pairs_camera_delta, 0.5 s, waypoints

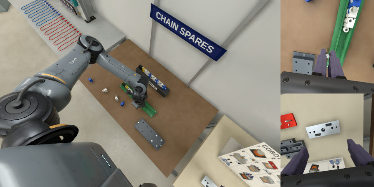R 464 535 579, 0 36 93, -68 -68 26, 94. L -6 87 835, 0 37 93, 72 -65 26, 11. Base. Head 47 69. Camera 920, 0 -36 -93

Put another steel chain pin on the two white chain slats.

R: position x=+0 y=+0 z=+0 rotation rx=-0.1 ry=+0.0 rz=+0.0 | L: position x=-25 y=-82 z=+37 rotation rx=+0.1 ry=+0.1 rz=-0.1 grip=-10 | base forward=+0 left=+0 turn_left=+0.0
